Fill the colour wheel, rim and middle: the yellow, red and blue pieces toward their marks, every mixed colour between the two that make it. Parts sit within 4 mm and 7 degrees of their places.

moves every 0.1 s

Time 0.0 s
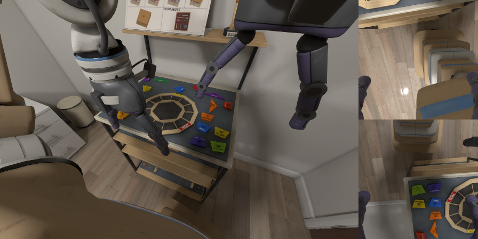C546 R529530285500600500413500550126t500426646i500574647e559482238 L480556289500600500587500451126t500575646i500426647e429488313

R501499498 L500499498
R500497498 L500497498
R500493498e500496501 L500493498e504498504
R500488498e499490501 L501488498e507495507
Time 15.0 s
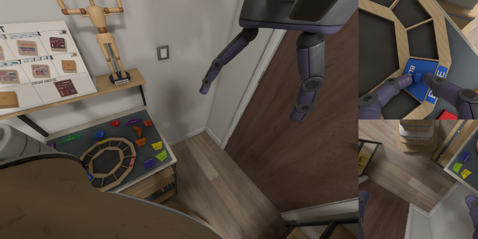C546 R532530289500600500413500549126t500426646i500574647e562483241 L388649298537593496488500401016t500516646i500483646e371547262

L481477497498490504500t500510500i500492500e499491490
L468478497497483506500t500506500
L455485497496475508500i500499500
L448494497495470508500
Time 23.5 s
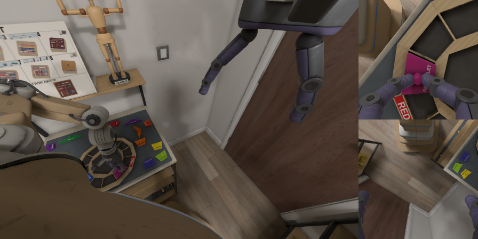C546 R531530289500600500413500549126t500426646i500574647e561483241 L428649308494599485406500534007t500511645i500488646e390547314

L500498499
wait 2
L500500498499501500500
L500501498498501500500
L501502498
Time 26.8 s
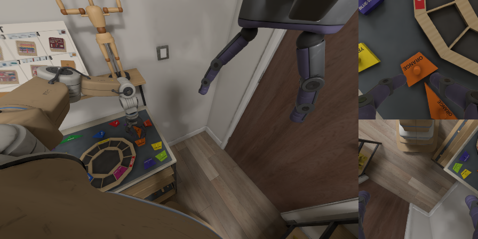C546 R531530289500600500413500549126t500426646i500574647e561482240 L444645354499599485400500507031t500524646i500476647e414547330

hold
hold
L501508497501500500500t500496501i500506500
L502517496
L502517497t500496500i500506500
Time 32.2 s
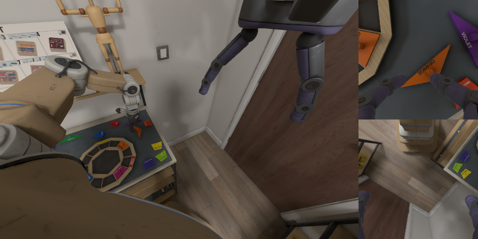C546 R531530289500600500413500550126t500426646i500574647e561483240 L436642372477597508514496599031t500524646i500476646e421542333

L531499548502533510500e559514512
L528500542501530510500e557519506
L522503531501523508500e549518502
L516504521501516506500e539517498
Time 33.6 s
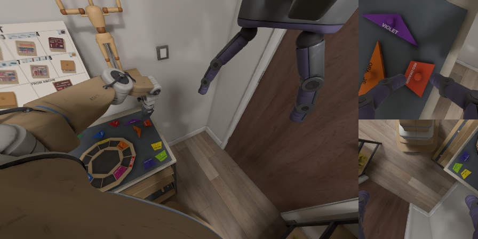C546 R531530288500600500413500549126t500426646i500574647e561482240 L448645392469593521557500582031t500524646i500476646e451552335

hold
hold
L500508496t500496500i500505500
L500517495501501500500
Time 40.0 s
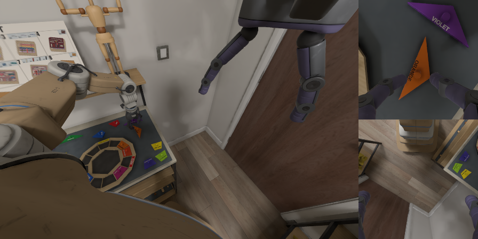C546 R531530288500600500413500549126t500426646i500574647e561482240 L434646376487599507550501586030t500524646i500477646e420545333

hold
hold
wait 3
L501498499
hold
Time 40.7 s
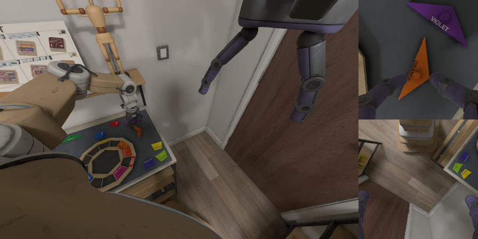C546 R531530289500600500413500549126t500426646i500574647e561482240 L434646376487599507550500587030t500524646i500477646e420545333

hold
hold
L501507495t500496500i500505500
L502516493499500499500
L502516495t500496500i500505500
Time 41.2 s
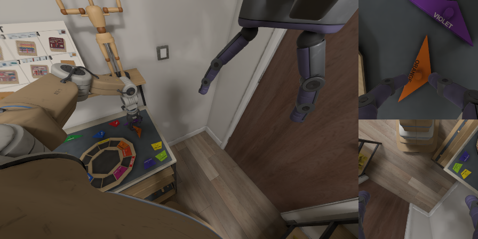C546 R531530289500600500413500549126t500426646i500574647e561482240 L435649375488599506550501587024t500521646i500480647e421547333

L501512497t500496500i500505500
L501507499t500496500i500505500
L501503499t500496500i500505500
Lt500496500i500505500
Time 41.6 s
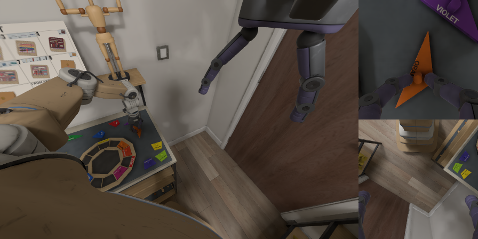C546 R531530289500600500413500549126t500426646i500574647e561482240 L435654375488599506550501587014t500516646i500486647e423550333

L500499498t500496500i500505500
Lt500496500i500505500
L500496498t500499499i500504498
L499488496500499500500t500495498i500509496
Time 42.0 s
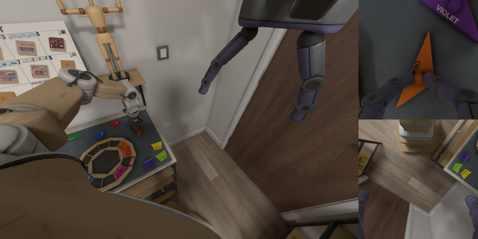C546 R531530289500600500413500550126t500426646i500574647e561482240 L435653375488599506550501587009t500514646i500489647e423550333

L498478494501498500500t500491496i500515493
L493469485500496500500t500489495i500515493
L487466474500494500500i500515493
L482477463500491500500
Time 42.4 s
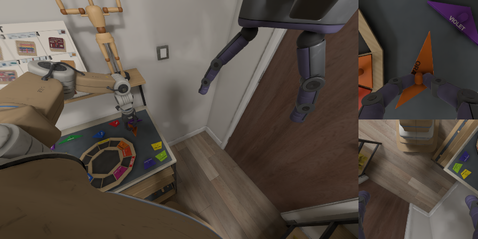C546 R531530288500600499413500549126t500426646i500574647e561482240 L431641368488599507544499590007t500513645i500489646e412543330

L477489455499488500500t500490496
L473496449499486500500
L473498447499486500500
L473501447499486500500
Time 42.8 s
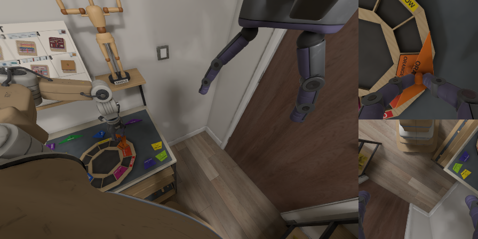C546 R531530289500600499413500550126t500426646i500574647e561483240 L419640347487599504525499597007t500513645i500489646e395542318

L475504452499487500500
L481511463499490500500
L488516476499494500500
L494514487499497500500
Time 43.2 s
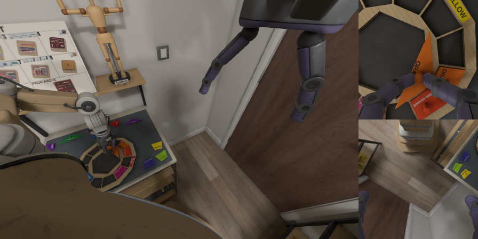C546 R532530289500600500413500550126t500426646i500574647e562483241 L412646333487599502512500599007t500513645i500489646e386543309

L498510494
L500505497
hold
hold
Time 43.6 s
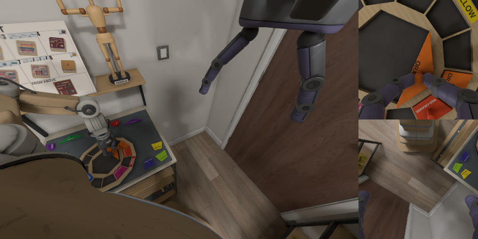C546 R531530289500600500413500549126t500426646i500574647e562483241 L412648332487599501512501599007t500513645i500489646e386544309

hold
hold
hold
L501498500
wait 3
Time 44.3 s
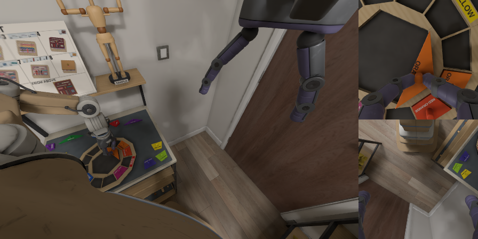C546 R531530289500600500413500549126t500426646i500574647e561483241 L412648333487599501512501599007t500513645i500489646e387544309

L500500499499499500500
L500502499499498501500
L501503499499498501500
L501503499
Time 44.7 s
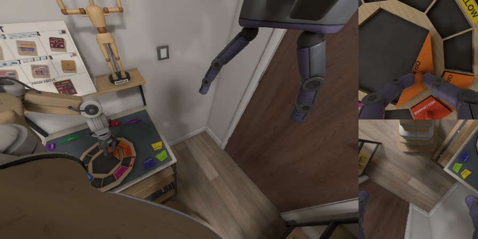C546 R531530289500600500413500549126t500426646i500574647e561483241 L412650333486599499510502600007t500513645i500489646e388545311

L500503498
L500503498
L501502500
L502501501
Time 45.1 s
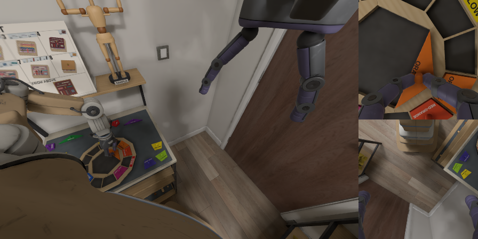C546 R531530289500600500413500549126t500426646i500574647e561483241 L412652333486599499510502600007t500513645i500489646e389545312

L501500500
hold
hold
L500499499t500495498i500508497
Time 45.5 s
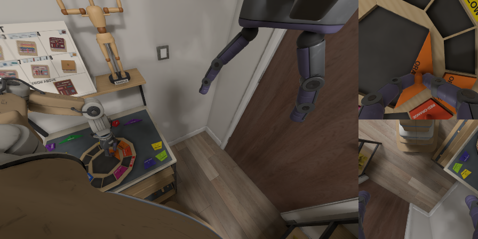C546 R531530289500600500413500550126t500426646i500574647e561483241 L412652333486599499510502600007t500512645i500489646e389545312

Lt500501500i500501500
Lt500502500i500498500
Lt500504500i500497500
hold
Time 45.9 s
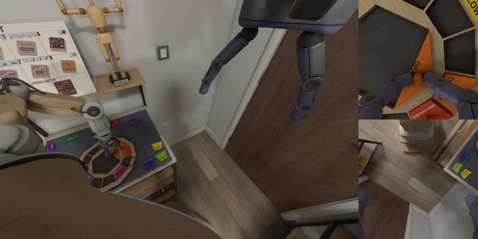C546 R531530289500600500413500549126t500426646i500574647e561483241 L412652333486599499510502600013t500516645i500486647e389545312

Lt500501500
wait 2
Li500498500
Lt500501501
Li500498500
L500498498
Lt500502500
hold
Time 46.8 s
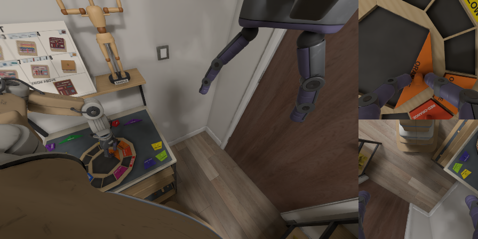C546 R531530289500600500413500550126t500426646i500574647e561483241 L412652333486599499510502600018t500517646i500483647e389545312

hold
L501487502501502500500t500506500i500494500
L502477509502504501500
L505476524504510503500i500495500e505492508
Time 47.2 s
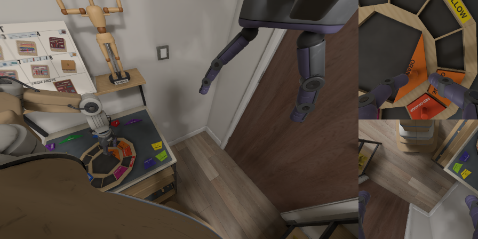C546 R531530289500600500413500549126t500426646i500574647e562483241 L412646337485599502514500599028t500523646i500478647e388544311

L507479540506516506500
L509487553508520509500
L510495560509522511500
L510499563509523512500
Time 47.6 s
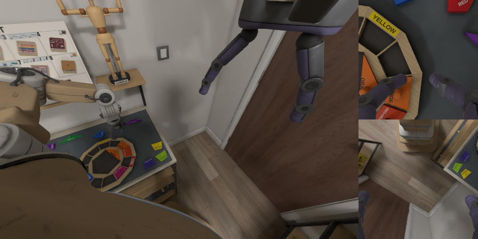C546 R531530289500600500413500549126t500426646i500574647e561483241 L416643360476595519543493590030t500524646i500477647e397543320

L510499563509524513500
L510499562509523514500e539505524
L510499558508521515500e542505522
L508501548506517513500e537510516
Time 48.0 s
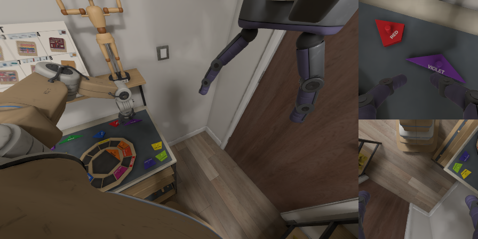C546 R531530289500600500413500550126t500426646i500574647e561482240 L420643387467587537571497571030t500524646i500477647e414545330

L506504535505513510500e525517508
L504506521504508506500
L501506508502504503500
L501504502
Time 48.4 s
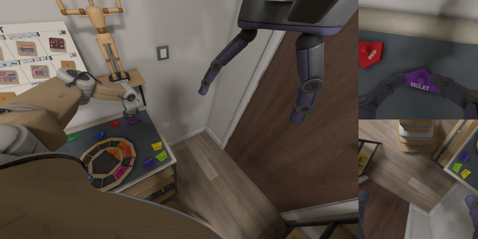C546 R531530288500600500413500550126t500426646i500574647e561482240 L421646396464582544578501563030t500524646i500477647e422550332

hold
hold
hold
L501508498501500500500t500496500i500505500
L502516498
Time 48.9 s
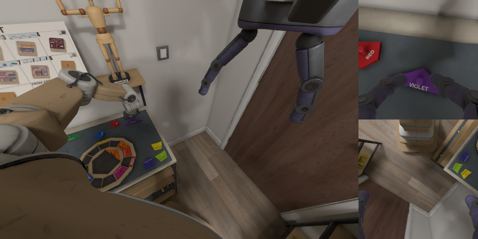C546 R531530289500600500413500549126t500426646i500574647e561482240 L421648396464582544578500563028t500523646i500478647e423552333

L502516499501500500500t500496500i500505500
L501512499t500496500i500505500
L501507498t500496500i500505500
L500503498t500496500i500505500
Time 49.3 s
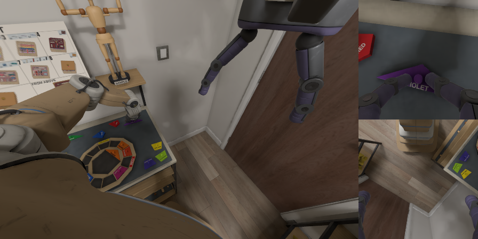C546 R531530289500600500413500549126t500426646i500574647e561482240 L421654396464582545578500563016t500517646i500484647e426556332

Lt500496500i500505500
Lt500496500i500505500
Lt500496500i500506500
L500496498t500498499i500505498
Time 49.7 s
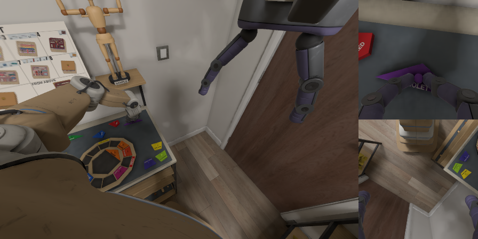C546 R531530289500600500413500549126t500426646i500574647e561482240 L421655396464582545578500563009t500514646i500488648e426557332

L501488495500498500500t500494497i500510495
L501478490500495500500t500490495i500516492
L503471477500487500500i500514494
L504470464500478500500t500490496i500515493
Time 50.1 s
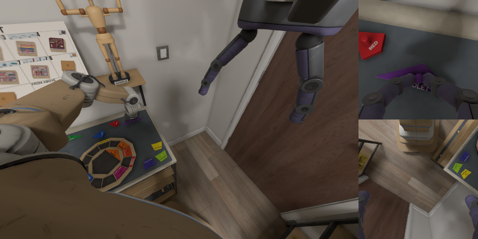C546 R531530289500600499413500549126t500426646i500574647e561482240 L422647391460582542572499570007t500513645i500489646e423552332

L505476454500470501500
L505485449499465501500e525497507
L504493448499463501500e530496508
L502496450499462501500e527495506
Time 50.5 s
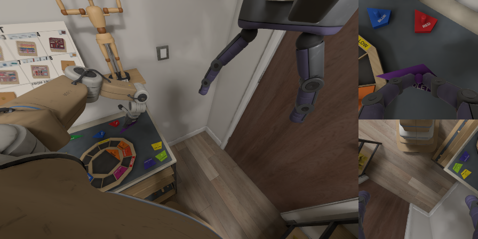C546 R531530289500600499413500549126t500426646i500574647e561483240 L423641371446582520532499595007t500513645i500489646e429549335

L501498450499461501500e525493505
L500498452499461501500e517495503
L498498455499460501500e508497501
L497498456499459500500e499499501
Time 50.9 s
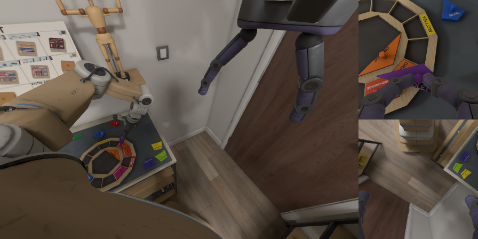C546 R531530289500600500413500549126t500426646i500574647e561482240 L423641350444582487476499597007t500513645i500489646e434546336

L497498460499460500500e491497498
L496498462499461500500e487495498
L494498463499460500500e477497495
L493498466499460499500
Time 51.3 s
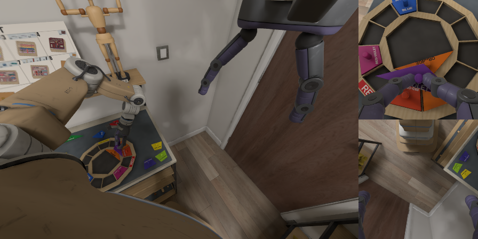C546 R531530289500600500413500549126t500426646i500574647e561482240 L421641334460582459427499569007t500513645i500489646e427544335

L492498468499460499500
L490498470499460500500
L489498473499460500500
L489498475500460499500
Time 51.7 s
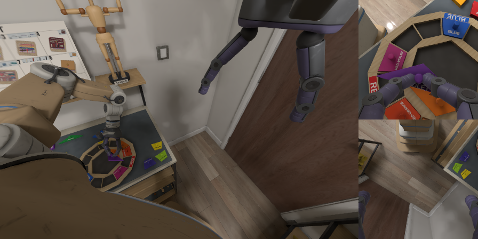C546 R531530289500600500413500549126t500426646i500574647e561482240 L418640322490582443401499517007t500513645i500489646e408545327

L489498478500462499500t500492497i500512495
L487499479500461500500t500493497i500511495
L487501482500462500500t500494498i500509496
L486504485500462499500t500495498i500508497
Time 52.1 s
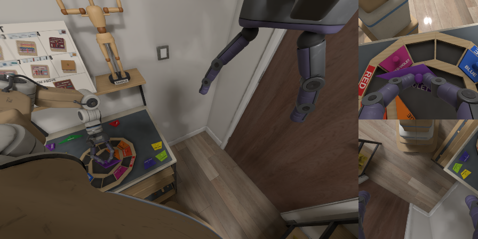C546 R531530289500600500413500549126t500426646i500574647e562482240 L413641314522582447408499461007t500513645i500489646e390545313

L488510489500469499500t500494498i500510496
L491514492500478500500t500493497i500511495
L495514495500487500500t500492496i500513494
L499510497501494500500t500491496i500514493
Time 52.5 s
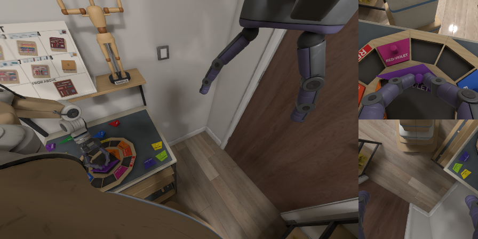C546 R532530289500600500413500549126t500426646i500574647e562483241 L410647312539581457427499432007t500513645i500489646e384545305

L500505498t500490496i500515493
Lt500492497i500512495
Lt500495498i500507497
Lt500496499i500506498
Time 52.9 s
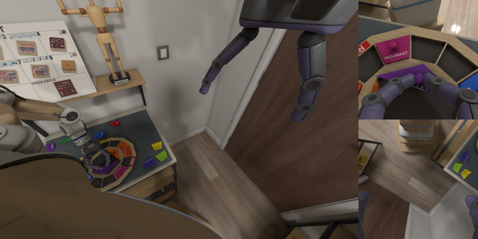C546 R532530289500600500413500549126t500426646i500574647e562483241 L410648311540582458428500430007t500513645i500489646e384545305

hold
L501500500500499500500
L501502500
L501503499500499500500
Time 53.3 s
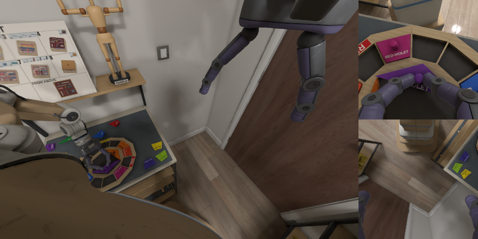C546 R532530289500600500413500549126t500426646i500574647e562483241 L410649312540582459429500430008t500513646i500489647e384545306

L501503499
L500502499
L500503498
L501502497
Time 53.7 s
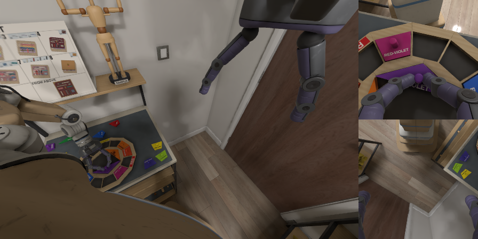C546 R532530289500600500413500549126t500426646i500574647e562483241 L410651312541581459429500429008t500513646i500489647e385546307

L502501497
L502500498
hold
hold
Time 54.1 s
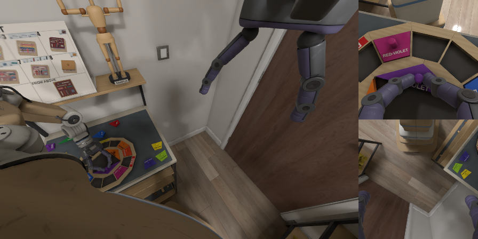C546 R532530289500600500413500549126t500426646i500574647e562483241 L410652311541582459429500429008t500513646i500489647e385546307

L500499498t500497499i500505498
Lt500499499i500502499
Lt500501500i500499500
Lt500503500i500497500
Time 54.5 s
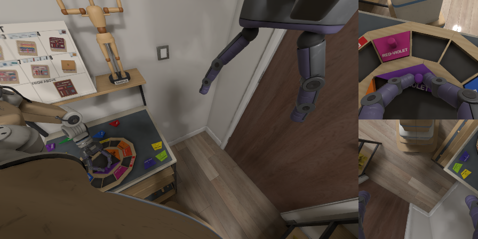C546 R532530289500600500413500549126t500426646i500574647e562483241 L410652311541582459429500429010t500514646i500488647e385547307

L501498499t500504500i500496500
hold
Lt500501500i500497500
hold
